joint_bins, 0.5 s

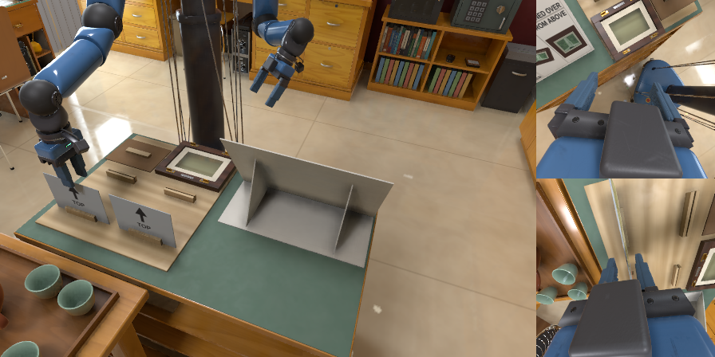R joints 24 40 47 0 -87 104, 608 -445 160, 0 0 -100, -79 62 0, 34. L joints 3 -6 117 35 -103 -70, 415 108 222, 11 -55 -83, -98 -20 0, 94. Torso joints 787. Base. Camera 1388 -208 772, -70 26 -66, 30 95 5

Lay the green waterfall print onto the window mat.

127 130 107 127 151 129 92 128 128 128 128 128 128 255 128 128 128 128
